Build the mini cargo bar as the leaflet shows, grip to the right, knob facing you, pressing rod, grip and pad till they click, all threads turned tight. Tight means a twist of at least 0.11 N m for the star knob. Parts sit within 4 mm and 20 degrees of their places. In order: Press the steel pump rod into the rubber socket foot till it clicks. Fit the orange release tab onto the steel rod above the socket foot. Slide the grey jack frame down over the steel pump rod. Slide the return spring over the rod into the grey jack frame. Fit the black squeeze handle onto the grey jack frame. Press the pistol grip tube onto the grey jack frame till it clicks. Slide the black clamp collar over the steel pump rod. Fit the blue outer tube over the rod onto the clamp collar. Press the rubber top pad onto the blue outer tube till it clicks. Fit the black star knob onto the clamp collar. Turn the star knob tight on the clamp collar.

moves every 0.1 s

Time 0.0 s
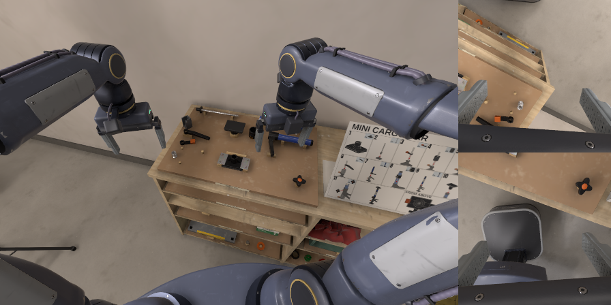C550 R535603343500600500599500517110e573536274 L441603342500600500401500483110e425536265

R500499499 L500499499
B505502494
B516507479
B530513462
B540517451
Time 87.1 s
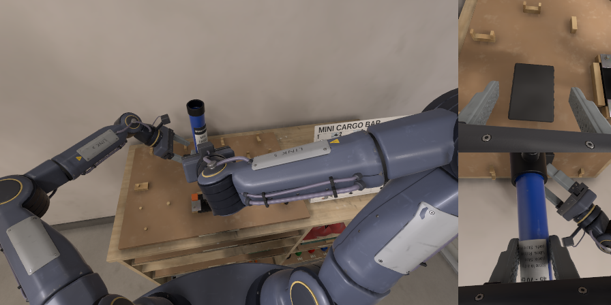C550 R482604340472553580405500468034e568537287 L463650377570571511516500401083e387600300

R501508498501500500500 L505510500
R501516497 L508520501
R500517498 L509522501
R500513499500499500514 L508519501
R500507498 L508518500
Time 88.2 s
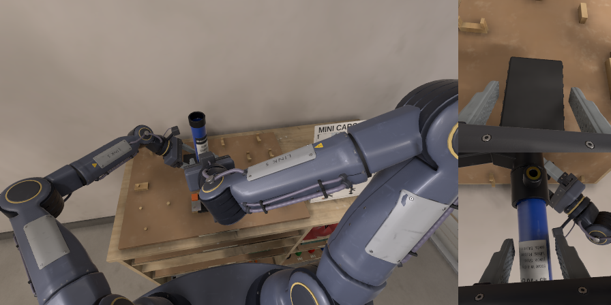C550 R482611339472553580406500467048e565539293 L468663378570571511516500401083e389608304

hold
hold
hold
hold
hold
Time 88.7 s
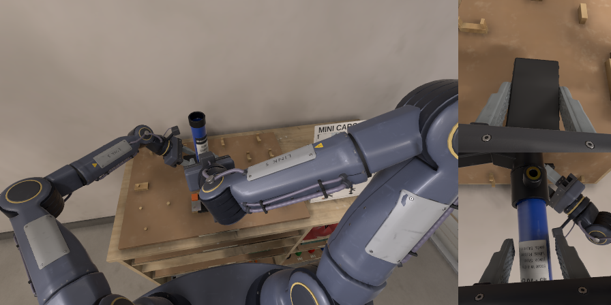C550 R482611339472553580406500467048e565539293 L468663378570571511516500401053e389608304

hold
hold
R506490485 L500481499
R514483472499500500520 L500462499
R527492472493501498500 L502449494
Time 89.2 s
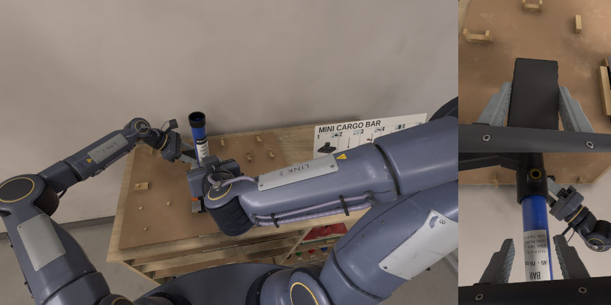C550 R487607332472554579406500467048e569537284 L468653377570571511516500401052e389603303

R539510482486502496500 L503444491
R545525495482503495500 L503442489
R546535504480504495500 L503441487e499476490
R548539508479504495500 L502440487
R548538508479503495500 L502440487e502479492
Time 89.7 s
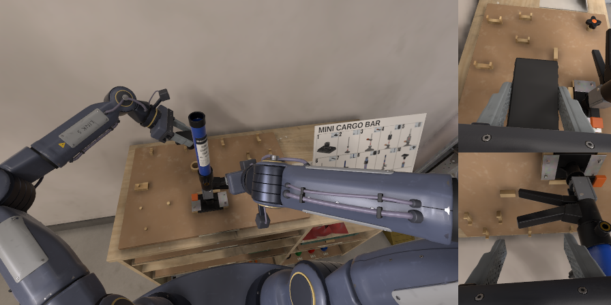C550 R511624332483581556404498474068e575535260 L469621371570571511516500401052e388588298

R548537507480503495500 L503440486e503482493
R549538507479503494500 L503439486e506479494
R549538507479503494500 L503439486e508482497
R548537506479503494500 L503439486e510484499
R546534505480503494500 L502441486
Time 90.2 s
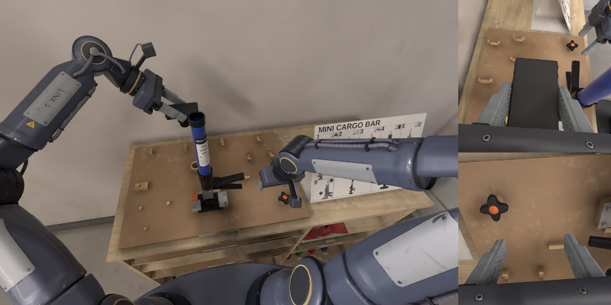C550 R535643336493597525402498480068e577537273 L470591365570571511516500401052e392577295

R543531505482503495500 L503440486
R534525504486502496500 L503443487e517483504
R526519503489501496500 L503445487e519485506
R514509502494501497500 L502457490e519485503
L501468491e516487501
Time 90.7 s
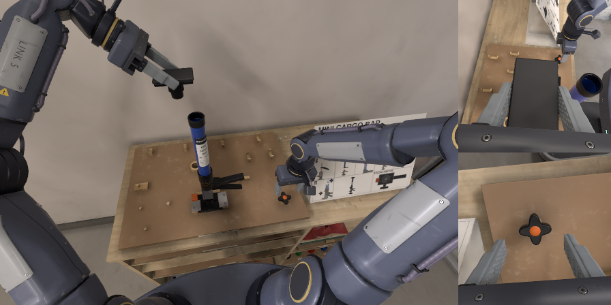C550 R552655338500600500401500484068e581543289 L471560358570571511516500401052e401567295

L500481494
hold
hold
hold
hold
hold
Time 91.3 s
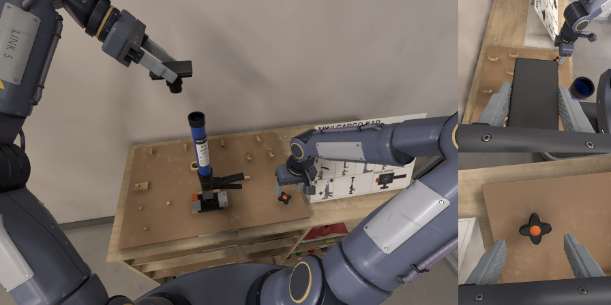C550 R551655338500600500401500484068e581543289 L471557357570571511516500401052e404565296

L510499485
L519498471
L523498464e489498488
L523498465e491502493
R500500499 L520498470e494500494
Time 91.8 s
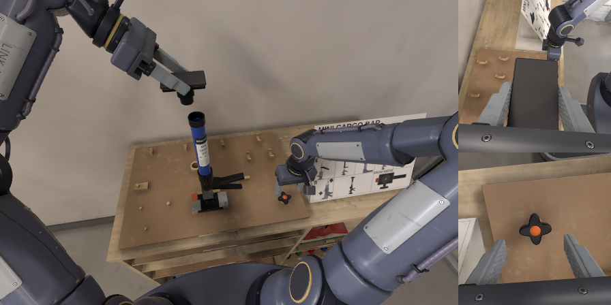C550 R551655338500600500401500484068e581543289 L480557344570571511516500401052e399564291

L516499475e496497493
L509499485e498498496
L502500494
L499501499
L500502499
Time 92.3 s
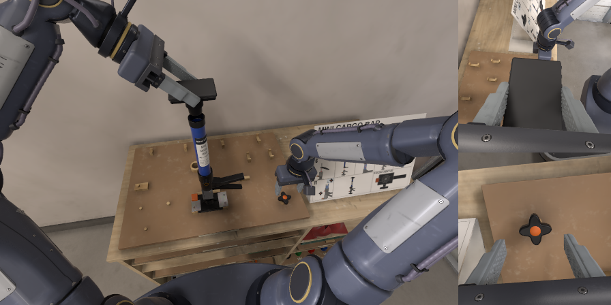C550 R551655338500600500401500484068e581543289 L485557337570571511516500401058e398563289

L500503499
L500504498
L500505498
L500505499500500500490
L499505499500500500490
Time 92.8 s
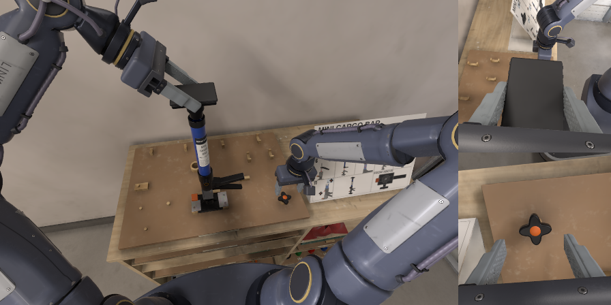C550 R551655338500600500401500484068e581543289 L485560337570571511516500401063e397564289

L499505499
L500503499
hold
hold
L500499498
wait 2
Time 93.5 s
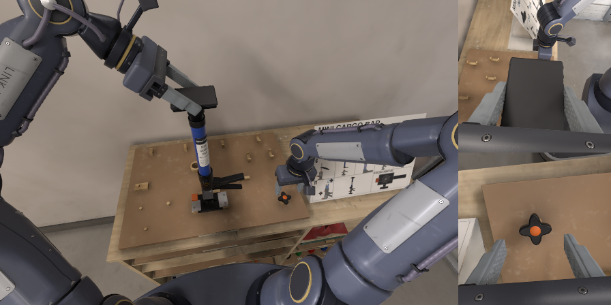C550 R551655338500600500401500484068e581543289 L485562337570571511516500401064e396565289

hold
R500510500 L500503499
R499520500 L500508499
R499523499 L499510499
R500520499 L499508499
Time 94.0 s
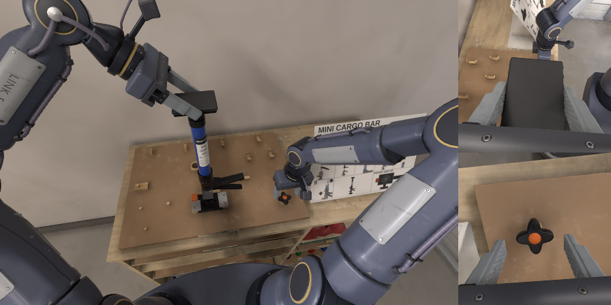C550 R551664338500600500401500484068e582546295 L485565338570571511516500401064e394566288

R500518499 L500508498501500500500
R500516499 L500510499
R500509499 L499511500
hold
R500500500
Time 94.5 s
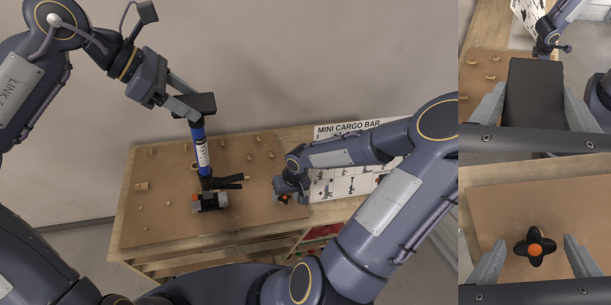C550 R551669339500600500401500484068e582550301 L484565337571570512516500401064e393567288

R500500500500500500460
R500499500500500500460
R500498499500500500460
hold
hold
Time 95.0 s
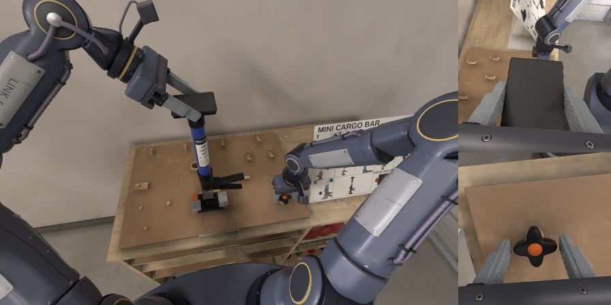C550 R551669339500600500401500484050e582550301 L484565338571570512516500401064e393567288

R500500500500500500460
R500500500500500500490
R500500500500500500490
R500500499500500500490 L501509501
L501505501
L501501500
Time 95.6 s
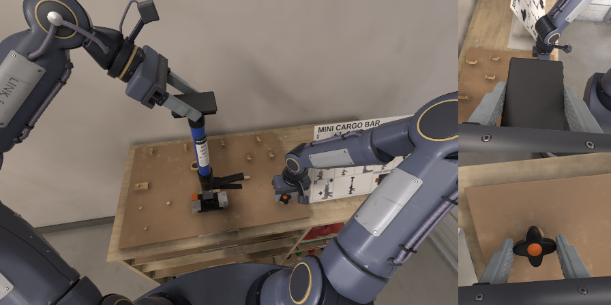C550 R551669339500600500401500484049e582549301 L484565338570570511516500401064e393567288

L501500500
L500499499
hold
hold
R500487499 L500499499500500501519
R500475499
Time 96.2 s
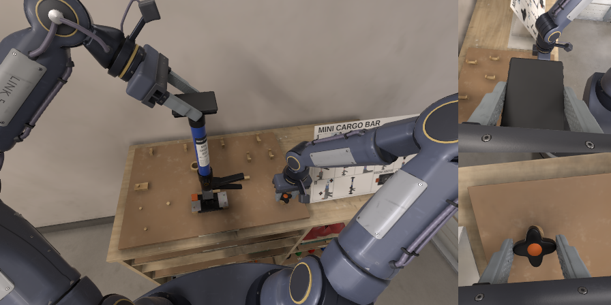C550 R551665338500600500401500484049e582548298 L485565338570571511516500401064e394567288

R500473499
R499478499 L499499498501500500500
R500488500
R500495500 L498498499
L488487497
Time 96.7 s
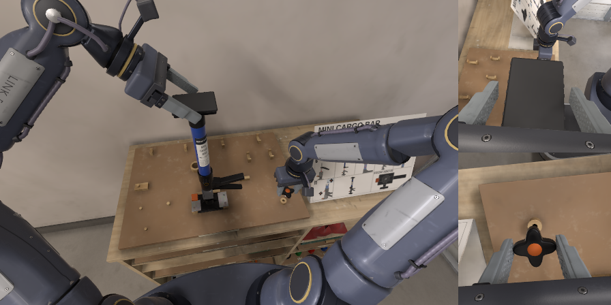C550 R551658338500600500401500484049e582544291 L484564337570571512516500401083e394567288

R500500499 L476477494
L465480492
L460492492
L455509492
L454525491
